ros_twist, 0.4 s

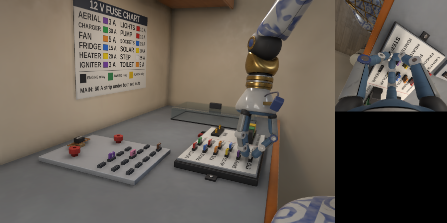R 337 -121 48, -5 19 -98, 97 25 0, 6, tips 0 -13 145, 7 7 145, -7 7 145. Base. Camera 144 435 254, 61 -76 -21, -77 -63 5

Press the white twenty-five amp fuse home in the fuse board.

twist: {linear: {x: -0.001, y: 0.005, z: -0.004}, angular: {x: -0.36, y: -0.09, z: 0.00}}
gripper: {position: 0.004}
thumb: {thumb_x: 0.000, thumb_y: 0.000, thumb_z: 0.000}
index: {index_x: 0.000, index_y: 0.000, index_z: 0.000}
middle: {middle_x: 0.000, middle_y: 0.000, middle_z: 0.000}
cmd_vel: {linear: {x: 0.000, y: 0.000}, angular: {z: 0.000}}
